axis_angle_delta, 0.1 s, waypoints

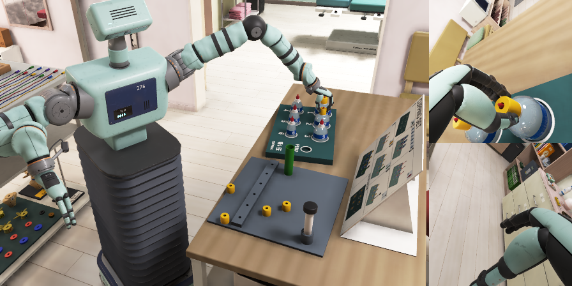R 428 -365 232, 0 0 -100, 100 0 0, 81, tips 13 -10 103, 18 89 104, 3 90 105. L 313 755 101, 3 0 -100, -43 -90 -1, 20, tips 13 -21 105, 20 -53 106, 5 -55 105. Base. Camera 1306 -507 925, -69 48 -53, 59 81 -3

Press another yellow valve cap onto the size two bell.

right position: 0.0 0.0 0.0; rotation: 0.98 0.21 0.02 0.1
left position: 0.0 0.0 0.0; rotation: -0.94 0.22 0.26 0.2; gripper: 3.6; thumb: 0.0 0.8 0.0; index: 0.0 -1.1 0.0; middle: 0.0 -0.9 0.0
base: 0.0 0.0 0.0
